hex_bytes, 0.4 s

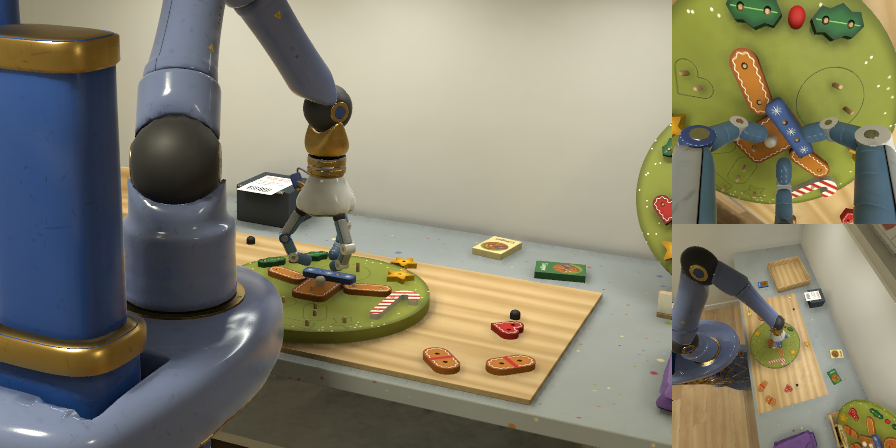R -8 587 1638, 0 100 0, 100 0 4, 41, tips 0 -29 132, 25 14 132, -25 14 132. Base. Camera 650, 0 30 95, 100 -2 0

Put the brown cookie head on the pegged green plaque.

8127B77ED80080182BB9780081C8057E97F47FF8117ED7FF800800800
